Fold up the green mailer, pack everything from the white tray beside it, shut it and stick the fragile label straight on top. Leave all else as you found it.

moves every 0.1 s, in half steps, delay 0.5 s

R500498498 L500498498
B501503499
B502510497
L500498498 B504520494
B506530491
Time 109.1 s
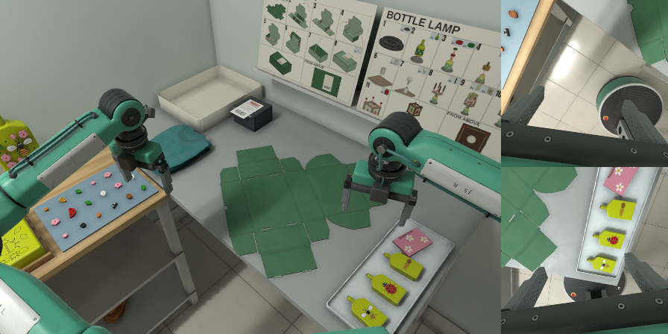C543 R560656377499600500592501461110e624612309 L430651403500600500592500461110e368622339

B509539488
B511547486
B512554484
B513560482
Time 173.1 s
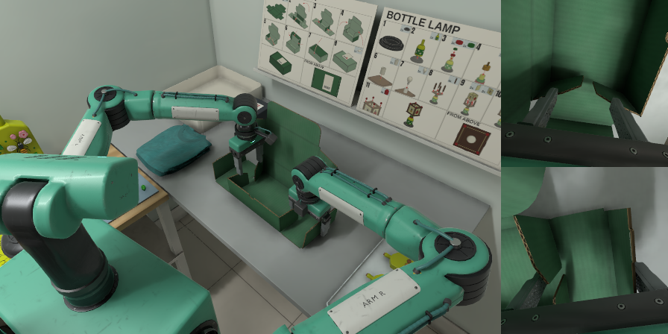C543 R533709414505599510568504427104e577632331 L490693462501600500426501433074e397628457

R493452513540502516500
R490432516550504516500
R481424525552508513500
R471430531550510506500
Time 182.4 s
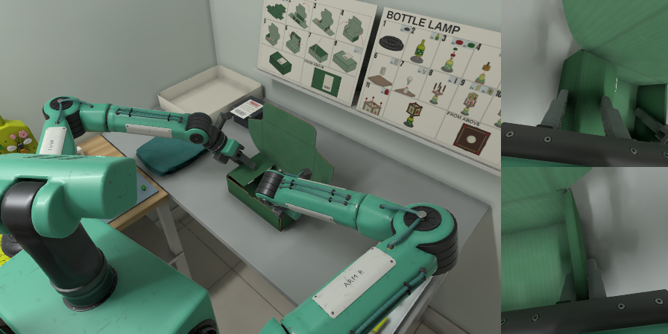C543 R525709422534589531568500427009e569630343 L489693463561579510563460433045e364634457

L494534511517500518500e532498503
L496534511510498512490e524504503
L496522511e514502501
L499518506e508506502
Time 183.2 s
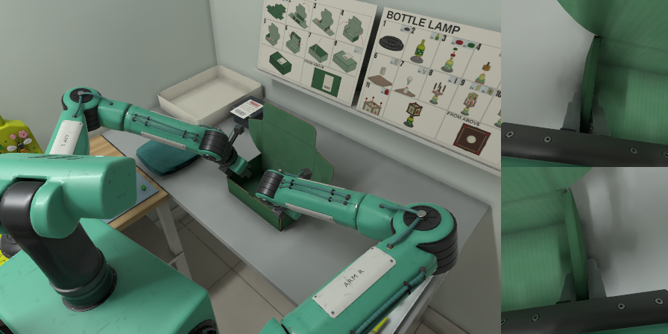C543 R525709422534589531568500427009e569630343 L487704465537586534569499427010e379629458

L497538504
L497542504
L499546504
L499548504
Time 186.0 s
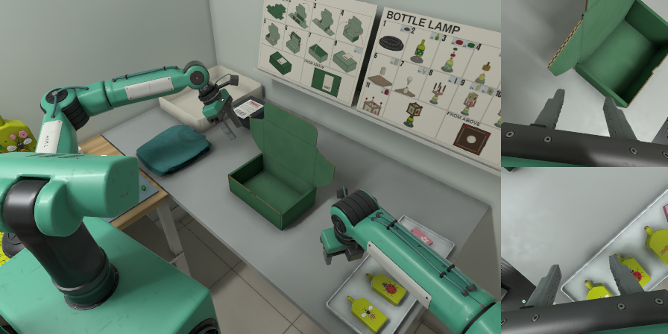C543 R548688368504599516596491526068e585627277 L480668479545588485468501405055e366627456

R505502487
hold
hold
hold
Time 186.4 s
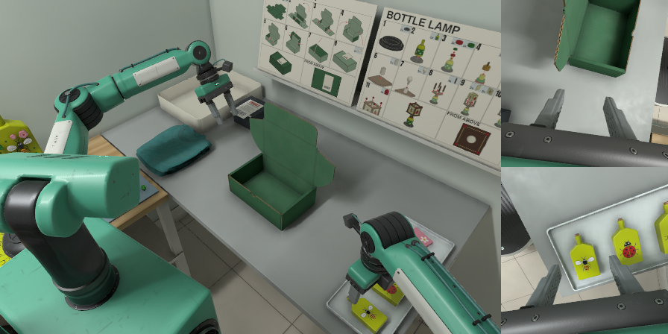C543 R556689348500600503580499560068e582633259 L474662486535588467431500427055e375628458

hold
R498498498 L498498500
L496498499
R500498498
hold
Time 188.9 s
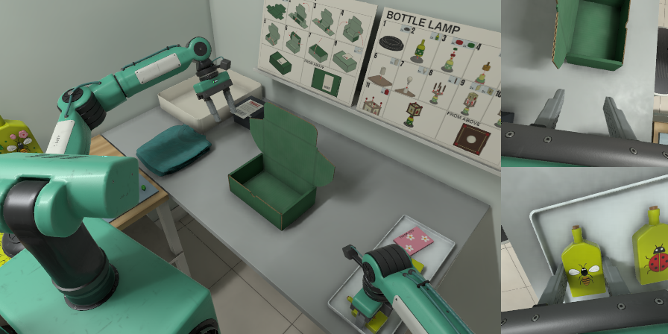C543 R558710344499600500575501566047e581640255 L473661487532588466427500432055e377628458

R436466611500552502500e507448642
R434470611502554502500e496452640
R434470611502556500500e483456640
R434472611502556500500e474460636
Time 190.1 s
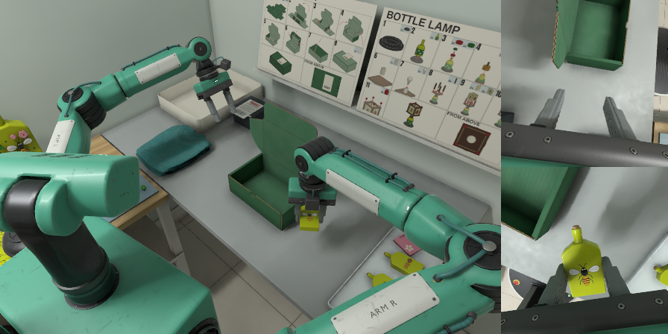C543 R528683400499600499599500484047e577614318 L473661487532588466427500432055e377628458

R438504610502544500500e413518596
R448534595502526500500e423536584
R461570578e439556569
R484602548e466568548
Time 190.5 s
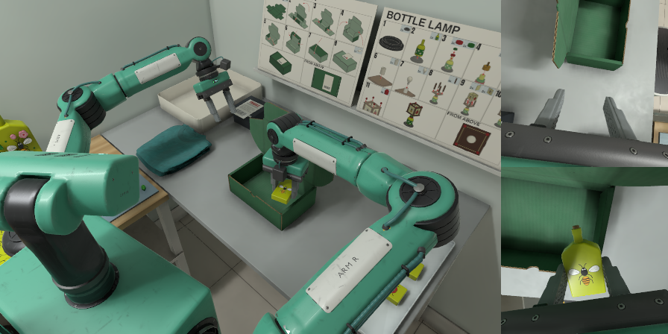C543 R514683424500600499585500447047e563611343 L473661488532588466427500432055e377628458

R502616521e488572528
R507590504e499554514
R507554497502500500500
R503520496
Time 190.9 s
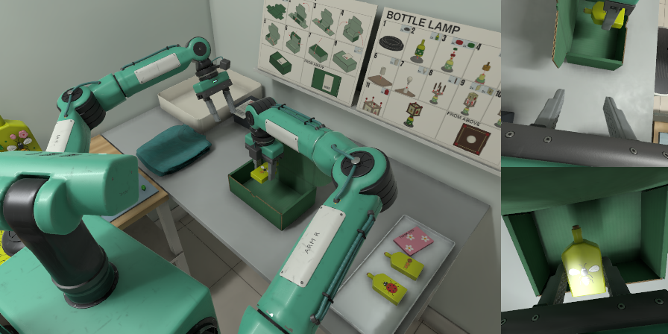C543 R501688445499600498569499427047e546614363 L473661488532588466427500432055e377628458

R503508496500500500510
R503502496500500500507
hold
hold
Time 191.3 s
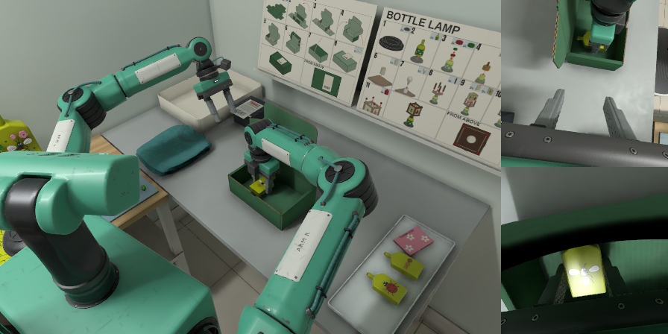C543 R500708450499600499569500427047e541627370 L473661488532588466427500432055e377628458

R500498498
hold
hold
hold
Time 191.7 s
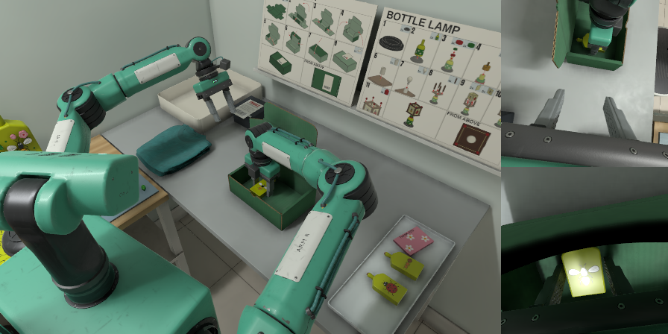C543 R500710450499600499568500427054e541629370 L473661488532588466427500432055e377628458

hold
hold
R501496496
hold
R501498496
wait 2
R500446498
R503396495e499448487
R512374482e507430475
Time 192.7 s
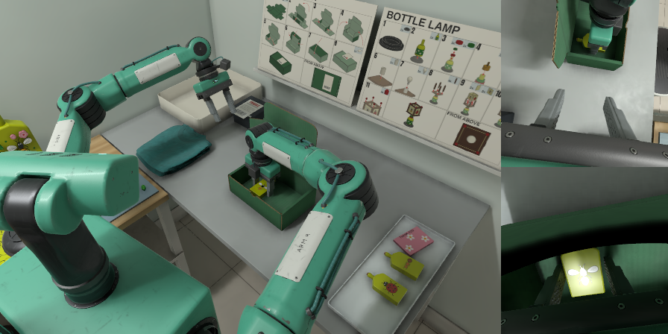C543 R500710450499600499568500427054e542629370 L473661488532588466427500432055e377628458

R524390464500496500500e524442464
R546426438500482500500e552462445
R565464411500464500514e577482426
R576490397500452500500e588496412
R577496395500448500500e585504407
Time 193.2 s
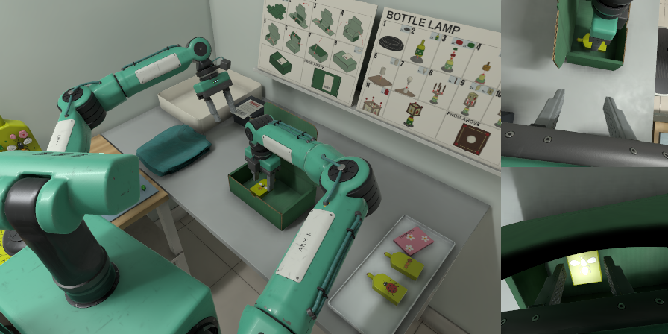C543 R501700450499600500568500427054e542623369 L473661488532588465427500432055e377628458

R574500397500448498500e574508409
R574500397498448498500e569512402
R577500395498448500500e564516397
R577502395498448500500e559520394
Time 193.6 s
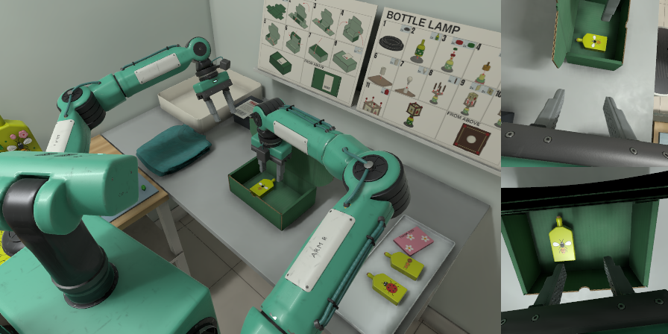C543 R509684438500600500577500437062e552613356 L473661488532588465427500432055e377628458

R579504396498446500500e551522390
R580506398498446500500e544524389
R583510403498448500500e538530387
R587512404500448498500e530534386
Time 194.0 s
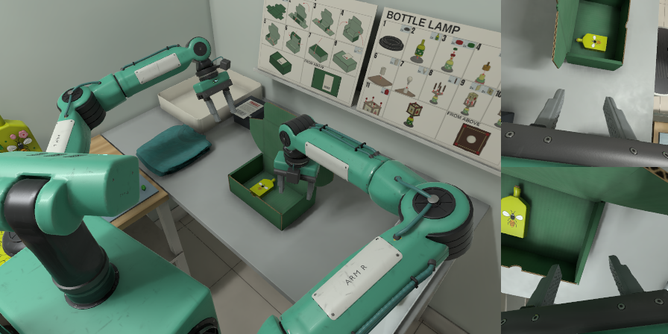C543 R525683417500600501595500469068e569614336 L473661488532588465427500432055e377628458

R587514406500448498500e522536386
R587512408498448498500e513534390
R587512408498448498500e506538393
R582512411498450498500e499534396
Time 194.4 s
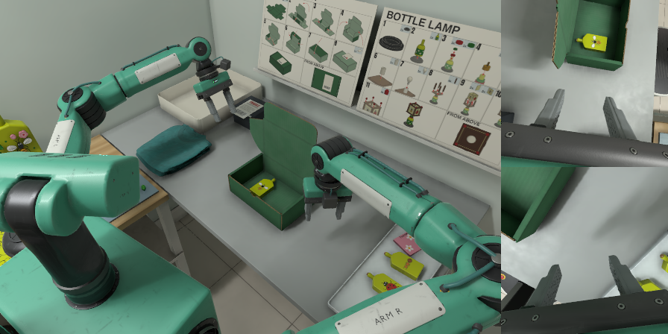C543 R541684396499600500600501507068e580617312 L473661487532588466427500432055e377628458

R567512424498458500500
R548508447498470500500
R526502473500484500500
hold
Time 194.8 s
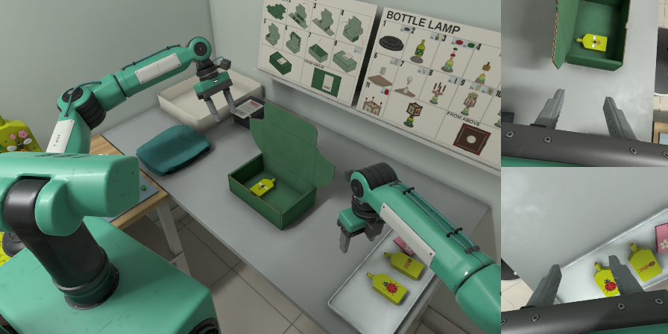C543 R559687376499600500590500544068e585625287 L473661487532588466427500432055e377628458

hold
R498498500
hold
hold
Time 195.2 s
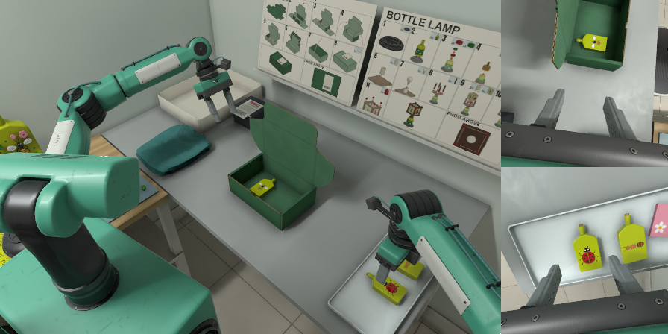C543 R573689361499600500573501569068e584631268 L473661487532588466427500432055e377628458

R498498500
R498498502
hold
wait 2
R498530500500498498500
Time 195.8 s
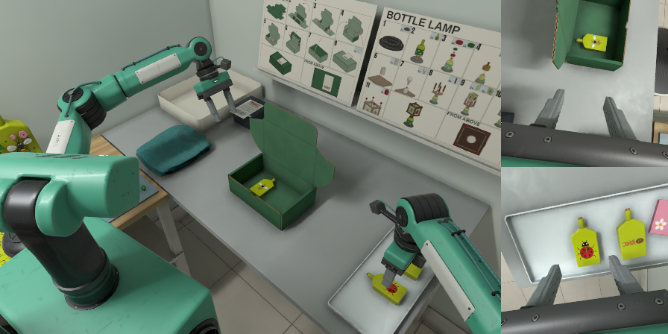C543 R574689359499600500571501570068e584632267 L473661487532588466427500432055e377628458

R500562502
R502578502500498500500
R502572502500498500500
R500558500500498500500e503510513
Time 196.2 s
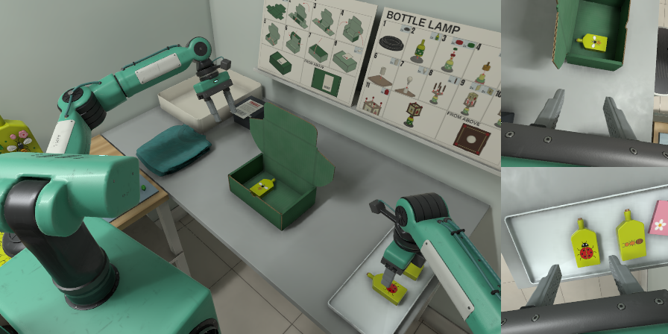C543 R574689360499600500571501570068e584632267 L473661487532588466427500432055e377628458

R498542500e502502509
R498522498e502502509 Le506494499
R498510498500500500466
hold
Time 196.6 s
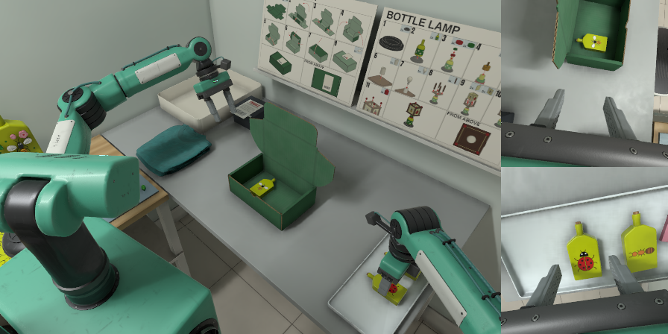C543 R575702360499600500570501571068e584635268 L473661487532588466427500432055e377628458

hold
hold
hold
hold
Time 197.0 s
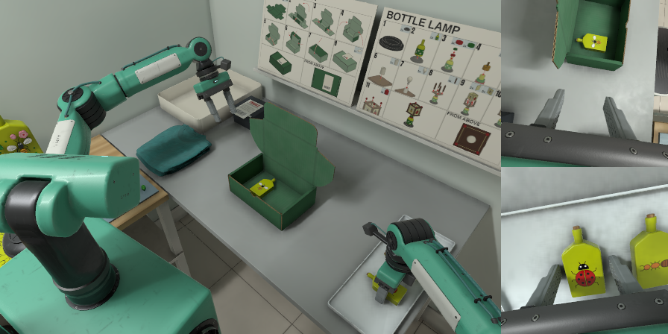C543 R575710360499600500570501572068e585636269 L473661487532588466427500431055e377628458

R490448508500502500500
R478398520500510500500
R449394547500532500500
R424426572500556500500e504452591
R410452592500568500500e500450618
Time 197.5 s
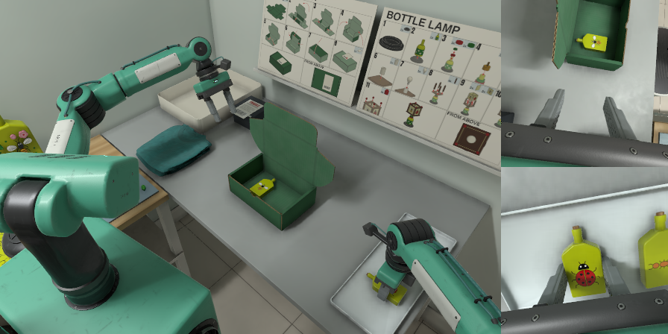C543 R575710360499600500570501572047e585636269 L473661487532588466427500432055e377627458

R406462597500570502500e492454625
R405468595500570502500e484460627
R405470595502570502500e474460625
R406474597502570500500e463462627
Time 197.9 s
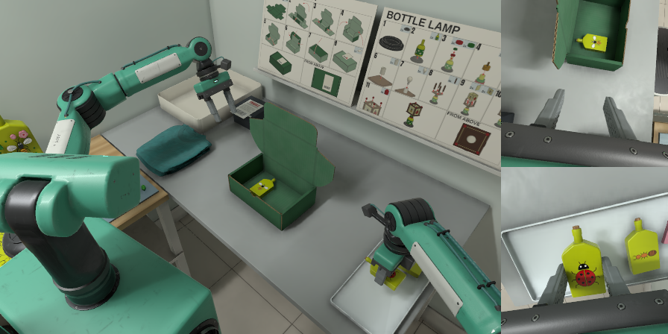C543 R570695365499600500577500564047e585632273 L473661487532588466427500432055e377627458

R409480602502572500500e455466628
R413488606502572502500e447476628
R418494610502570502500e440484624
R420498610502570500500e430488620
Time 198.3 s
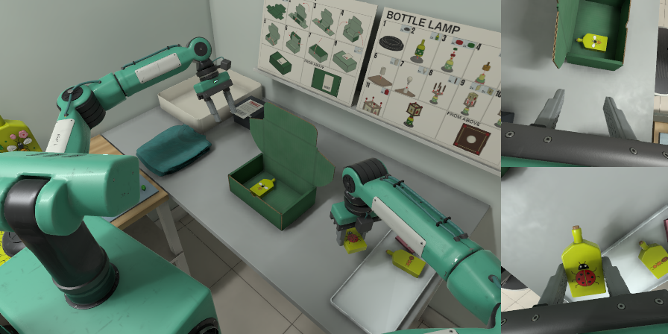C543 R551687385500600499598500519047e584622299 L473661488532588466427500432055e377627458

R422504609502566500500e423494617
R433532596502548500500e432516602
R449566579502526500500e446540585
R475604550502510500500e469562561
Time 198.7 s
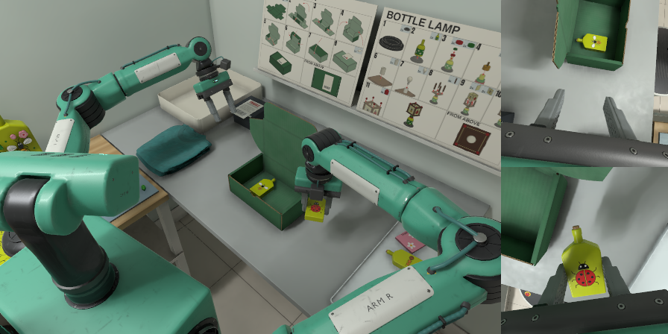C543 R532683407500600499595500468047e575614325 L473661487532588466427500432055e377627458

R496620522e491568535
R505594503e500554518
R507554497502500500500e503532507
R505522497
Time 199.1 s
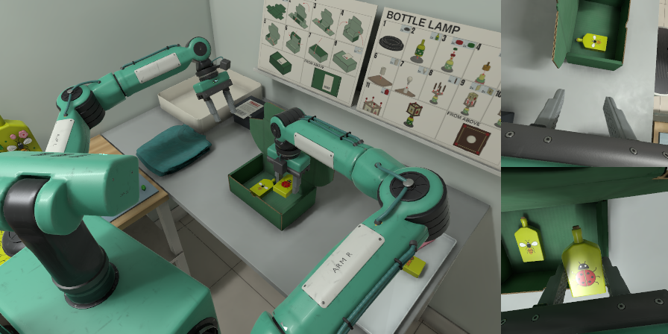C543 R516685429500600499572499431047e560613349 L473661488532588466427500432055e377627458

R503510496500500500510
R501502496500500500507
hold
hold
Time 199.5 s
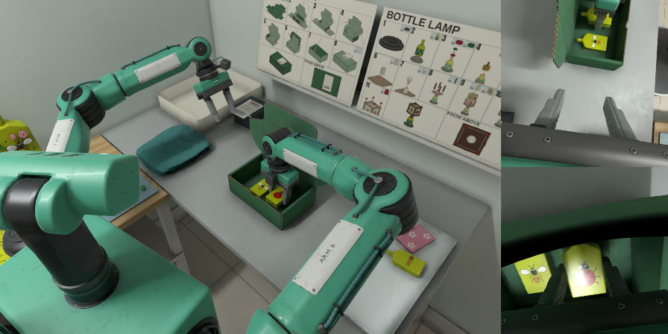C543 R513707436499600499569500427047e555624358 L473661488532588466427500432055e377627458

R502498498
hold
hold
hold
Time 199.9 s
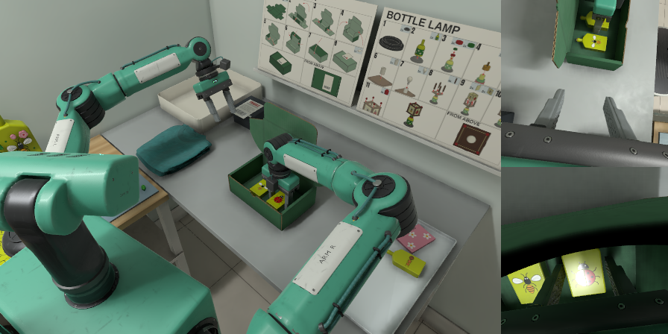C543 R513710436499600499569500427054e556626358 L473661488532588466427500432055e376627458

hold
hold
R501498496
hold
R501498496
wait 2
R500446498
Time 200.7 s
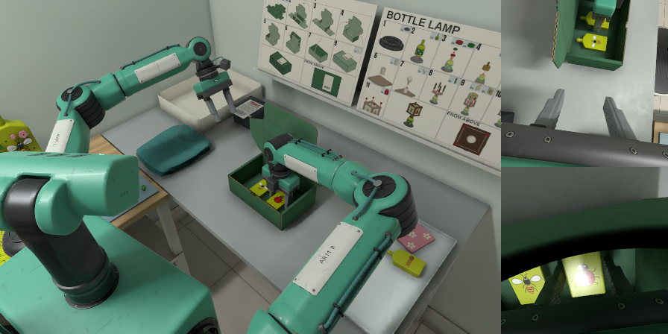C543 R513710436499600499569500427054e556626358 L473661488532588466427500432055e376627458

R503394495
R512372480e509436467
R525390458500502500525e520440453
R545428430500504500500e541458431
R563468405500506500500e559480410
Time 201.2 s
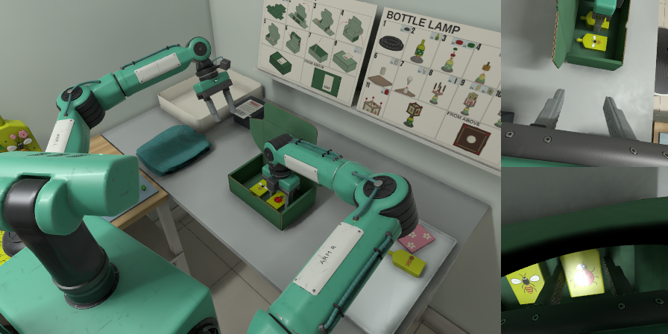C543 R513710436499600499569500427054e556626358 L473661488532588466427500432055e376627458

R573492393500508500500e566496399
R574498391500510500500e561500394
R579500396498510500500e555506393
R587502404498510500500e549514392
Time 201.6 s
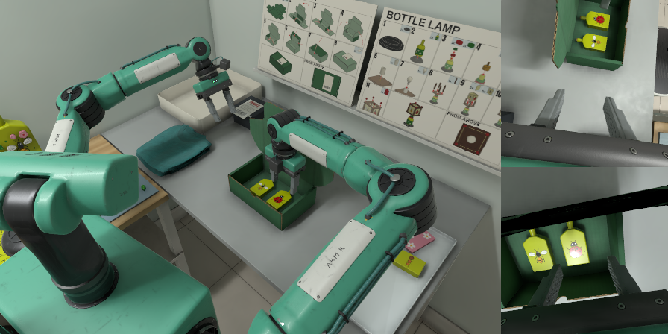C543 R517686431500600500568500427075e558614351 L473661488532588466427500432055e376627458

R602506429498508502500e537520410
R617510457498508500500e529526428
R626510481498510500500e520526453
R628510492500510500500e514524470
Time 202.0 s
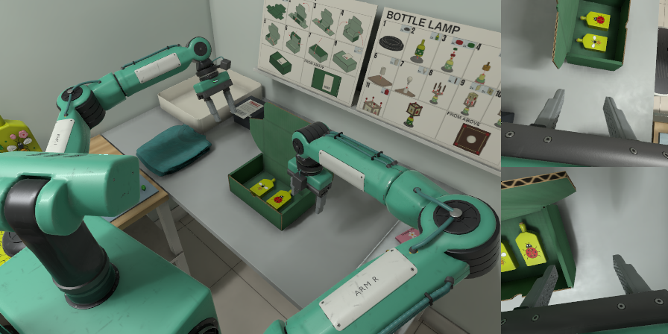C543 R532684409500600501563501423079e571611329 L473661487532588466427500432055e377627458

R629512496500508500500e510522482
R629512498500508498500
R629510498500508498500
R625510497500508498500
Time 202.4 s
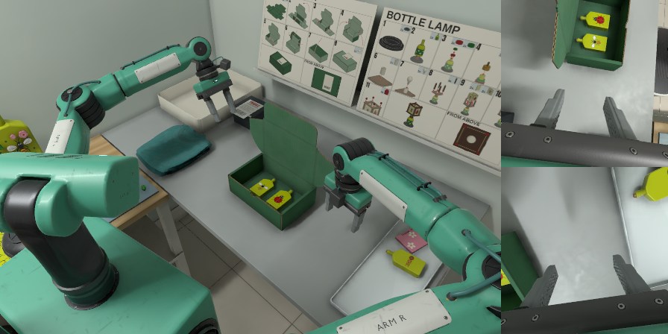C543 R554685396499600500559500419079e580614309 L473661487532588466427500432055e377627458

R602508499500508498500e501512515
R574506499500506498500
R537500499
R513498499
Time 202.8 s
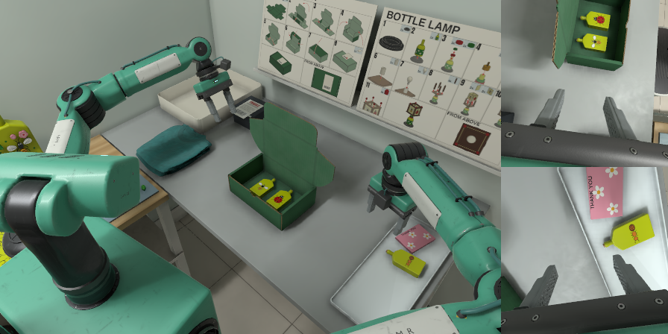C543 R581688396499600500553501415079e582619303 L473661487532588466427500432055e377627458

hold
hold
hold
hold
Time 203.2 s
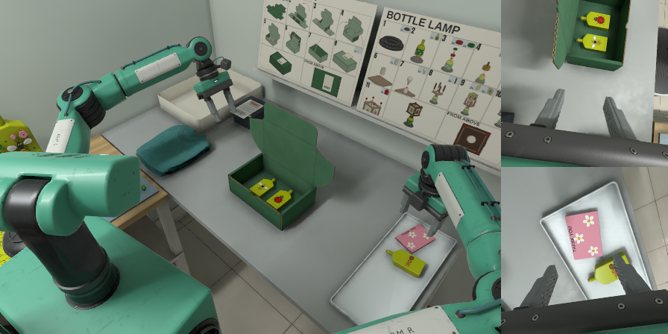C543 R601690395499600500549501413079e583622304 L473661487532588466427500432055e377627458

R496498501
hold
hold
hold
R508530502500502500496
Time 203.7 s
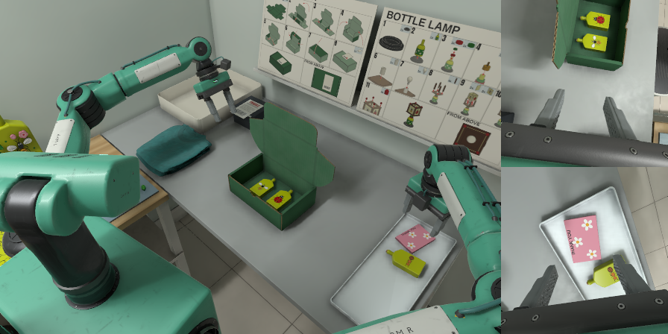C543 R601690395499600500549500413079e583623304 L473661487532588466427500432055e377627458

R515560505
R515578505
R511572504e501530523
R504560501
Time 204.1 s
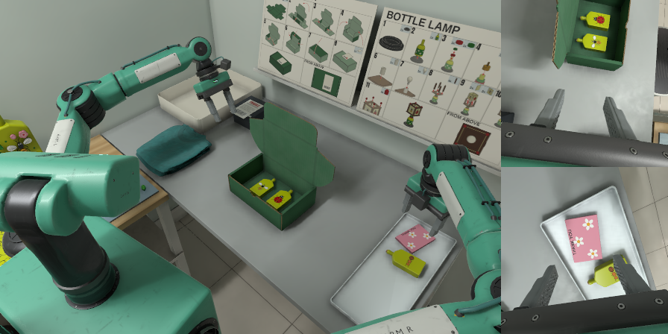C543 R601690396499600500549500413079e583623304 L473661487532588466427500432055e377627458

R500542500
R498524498
R500508500500500500470
hold
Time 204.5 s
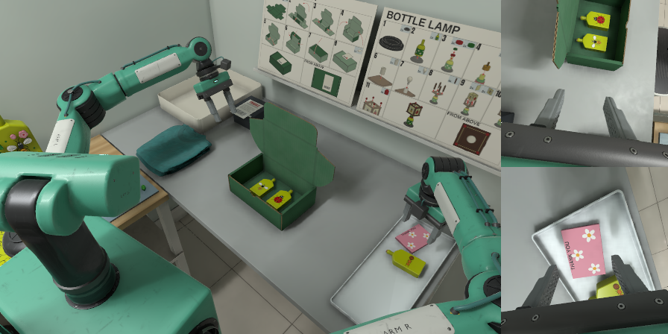C543 R604702397499600500548500412075e584628307 L473661488532588466427500432055e377627458

hold
hold
R498500498
hold
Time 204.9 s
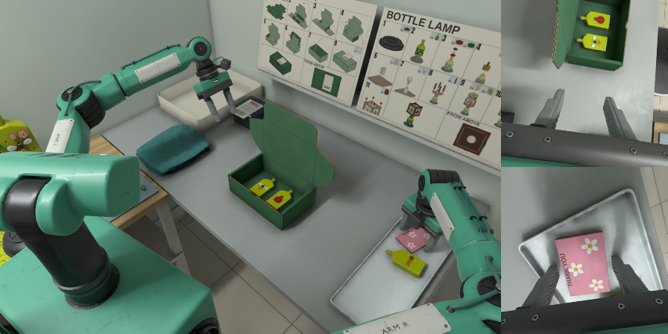C543 R604710397499600500548500412075e584631308 L473661487532588466427500432055e376627458

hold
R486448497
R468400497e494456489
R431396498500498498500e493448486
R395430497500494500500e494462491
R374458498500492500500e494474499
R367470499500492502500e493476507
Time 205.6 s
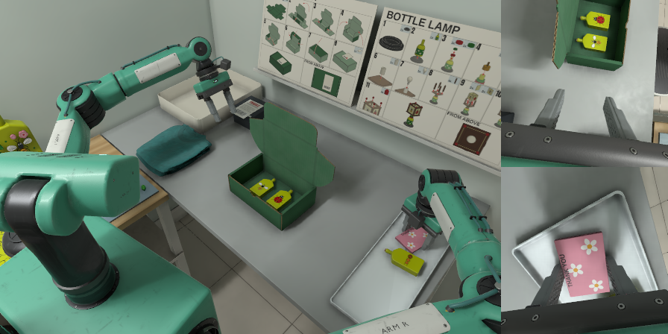C543 R604710397499600500548500412059e584632309 L473661487532588466427500432055e377627458

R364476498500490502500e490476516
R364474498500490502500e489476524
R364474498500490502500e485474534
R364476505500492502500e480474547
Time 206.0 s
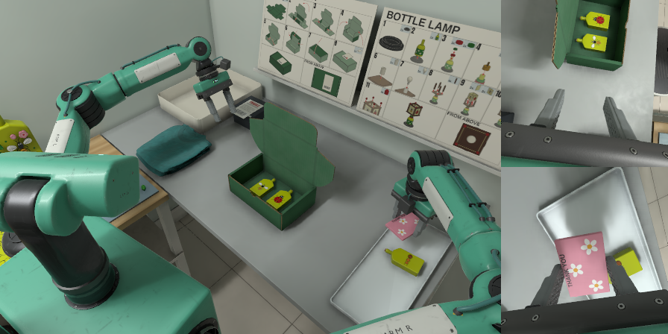C543 R591693397500600500550500413059e583623305 L473661487532588466427500432055e376627458

R370482526500492502500e473478570
R379486553500490500500e462480594
R396492580500490500500e452486613
R406496597500490502500e445498619
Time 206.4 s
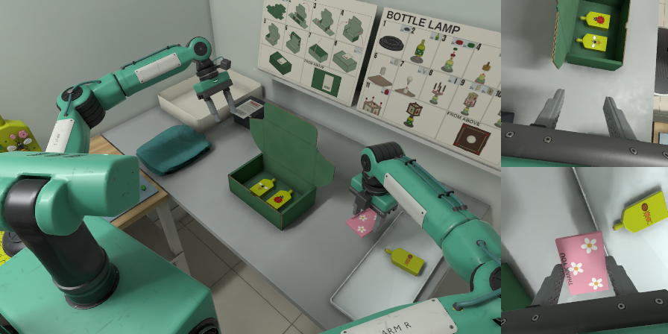C543 R563687397500600500556500417059e581617306 L473661487532588466427500432055e377627458

R413498605502492502500e437504618
R417498605502492500500e429508614
R417498605502492500500e422512610
R417500605502492500500e415520607
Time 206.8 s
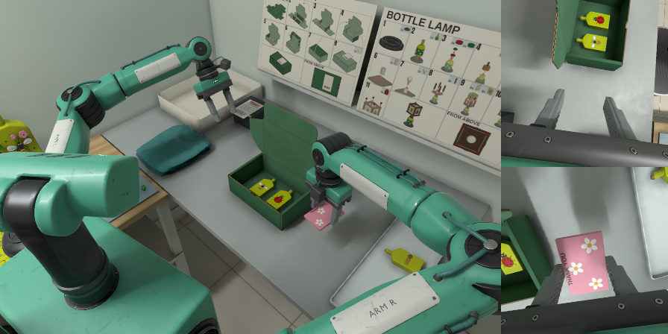C543 R537683403500600500561500421059e576611320 L473661487532588466427500432055e377627458

R422516602e412530598
R431536594
R458576565
R485604534
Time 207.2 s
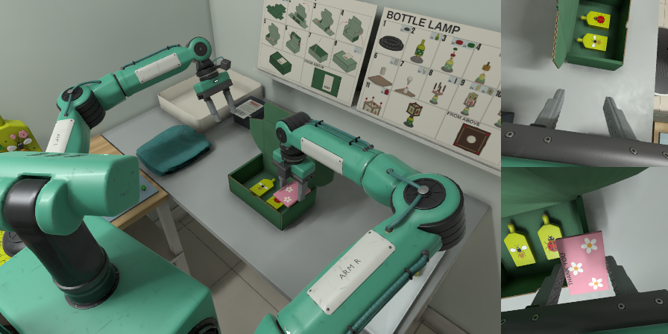C543 R519683424499600499566500425059e563611344 L473661488532588466427500432055e377627458

R502590511e492550521
R506554501
R502522498
R501510496500500498510
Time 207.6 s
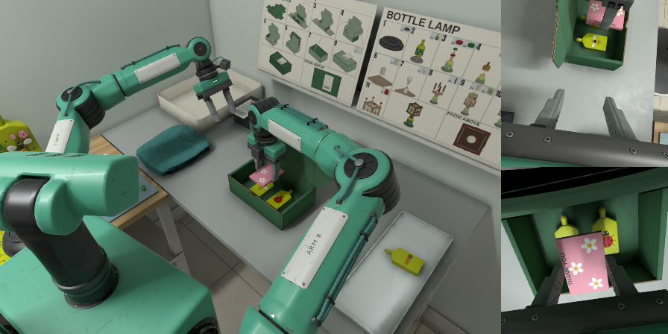C543 R502687445499600498568499427059e545616364 L473661488532588466427500432055e377627458

R500504498500500500507
hold
hold
hold
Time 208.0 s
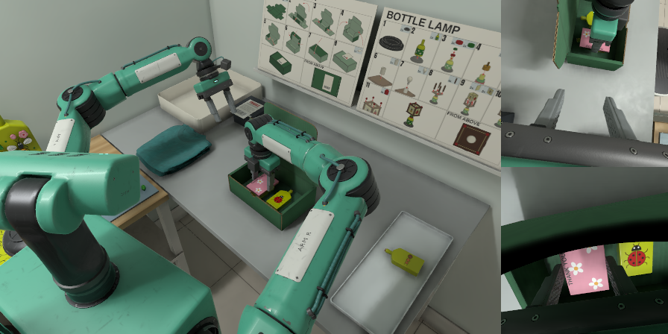C543 R500704450499600499568500427059e542626370 L473661488532588466427500432055e377627458

hold
hold
hold
hold
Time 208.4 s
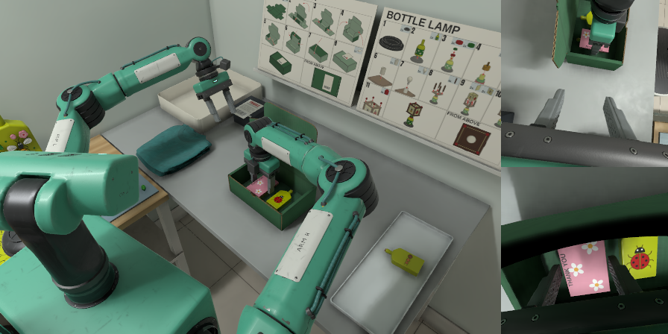C543 R500705450499600499568500427066e541627370 L473661488532588465427500432055e376627458

R503498496
R503498495
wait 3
R501448496
R504400491
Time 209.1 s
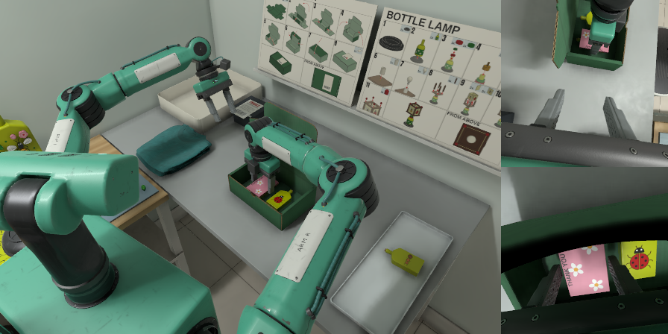C543 R500705450499600499568500427066e542626370 L473661488532588466427500432055e377627458

R521388468e521440466
R541414441500496500500
R562450419500480500500
R573480405500462500503e580488421
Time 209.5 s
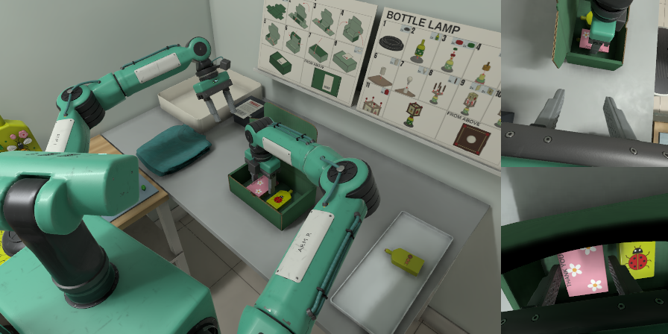C543 R500705450499600499568500427066e542626370 L473661488532588466427500432055e377627458

R576498397500450500500e582496411
R575500395500446500500
R575500395498444500500
R576500397498444498500
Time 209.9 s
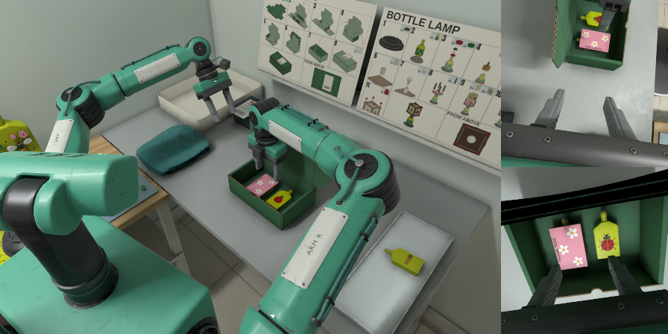C543 R506684442500600500570500429066e547615362 L473661487532588466427500432055e377627458

R578502398498444500500e558516396
R582502401498444500500e551514392
R590504410498446500500
R598508420498446498500
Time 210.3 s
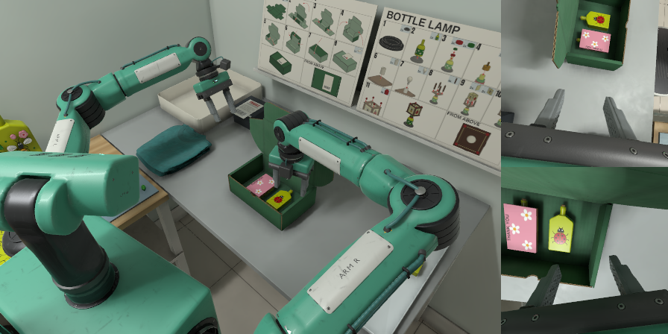C543 R521683421499600501591501458069e564613343 L473661488532588466427500432055e377627458

R609512435500444498500
R613512446500444500500e521528419
R616512451498446500500
R614512452498446498500
